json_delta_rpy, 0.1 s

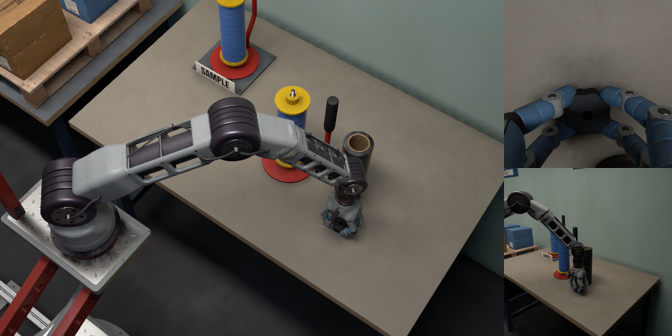R 745 -484 762, 1 -1 -100, 1 100 -1, 22, tips 20 -18 146, 18 20 146, -18 18 146, -18 -20 146. Camera -79 -814 2403, 43 33 -84, 59 -81 -2

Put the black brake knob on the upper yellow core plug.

{"arm": {"position": {"x": -2.9, "y": -1.1, "z": 16.7}, "rotation": {"roll": 0.0, "pitch": 0.0, "yaw": 0.5}, "grip": 0.06}}
